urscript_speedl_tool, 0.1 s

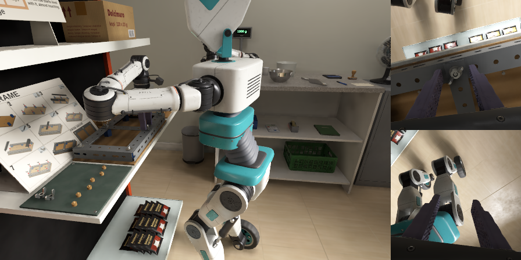R 125 328 1302, 15 96 -25, 86 0 50, 56. L -218 371 910, 0 100 0, -24 0 -97, 47. Base. Camera 435, -1 40 92, 100 1 0

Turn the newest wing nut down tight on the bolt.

speedl(in_tool([0.000, 0.000, 0.000, 0.00, 0.00, 0.00]), a=5) # right
rq_move(143) # right
speedl(in_tool([-0.004, -0.003, -0.002, 0.00, -0.01, -1.96]), a=5) # left
rq_move(161) # left
set_base([0.000, 0.000, 0.00])
